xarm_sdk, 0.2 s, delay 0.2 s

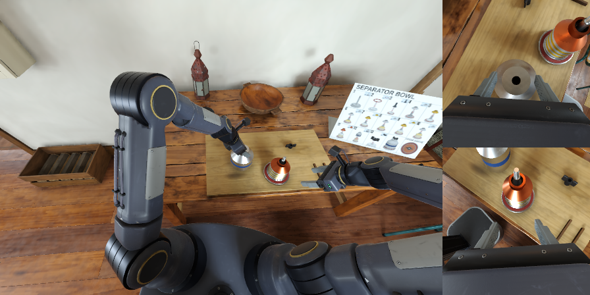R 381 -296 162, 32 40 -86, 78 -62 0, 72. L 511 -35 126, 26 -45 -85, -86 -50 0, 74. Base. Camera 46 8 754, 59 7 -81, 12 -99 0
right.set_servo_cartesian([380.7, -296.3, 162.4, 180.0, -31.1, 51.3])
right.set_gripper_position(553)
left.set_servo_cartesian([511.4, -35.1, 126.3, -179.9, -31.3, -59.8])
left.set_gripper_position(573)
base.move(0.0, 0.0, 0.0)

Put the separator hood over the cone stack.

right.set_servo_cartesian([380.6, -296.2, 162.4, 179.9, -31.1, 51.4])
left.set_servo_cartesian([511.3, -35.0, 126.5, -179.9, -31.4, -59.8])
left.set_gripper_position(318)
base.move(0.1, -0.1, 0.0)
